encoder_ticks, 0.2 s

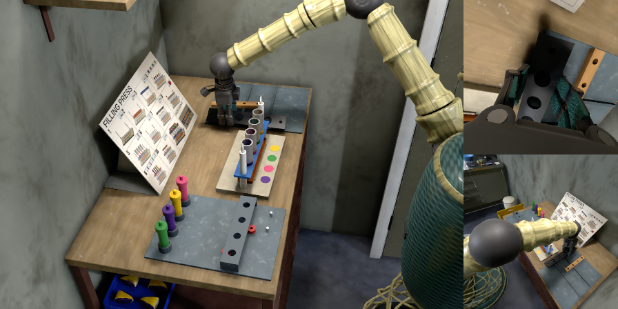R joints 141 24 10 89 -41 -59 14, 816 -406 47, 1 -17 -99, 4 -98 17, 51. Torso joints 476. Camera 405 997 1140, 21 -72 -66, -97 -25 -3
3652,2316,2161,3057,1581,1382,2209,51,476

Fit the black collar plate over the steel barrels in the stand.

3648,2351,2177,3043,1602,1368,2174,45,476
